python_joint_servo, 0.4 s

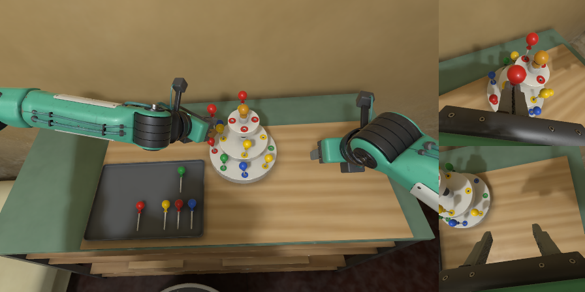R joints 121 57 -119 113 88 -60 36, 611 -277 243, 41 14 -90, 33 -94 0, 70. L joints 98 34 -99 116 45 -63 79, 637 35 240, 72 -29 -64, -33 -94 6, 2. Torso joints 613. Base. Camera 246 -153 763, 51 22 -83, 31 -95 -7
right.servo_j([2.107, 1.001, -2.079, 1.975, 1.541, -1.042, 0.635])
right.gripper.move(0.070)
left.servo_j([1.705, 0.591, -1.721, 2.029, 0.784, -1.094, 1.387])
left.gripper.move(0.002)
torso.move(0.613)
base.move(0.000, 0.000, 0.000)

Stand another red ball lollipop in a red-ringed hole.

right.servo_j([2.109, 1.001, -2.078, 1.976, 1.542, -1.043, 0.634])
left.servo_j([1.669, 0.512, -1.717, 1.916, 0.661, -0.995, 1.388])
left.gripper.move(0.000)
torso.move(0.612)
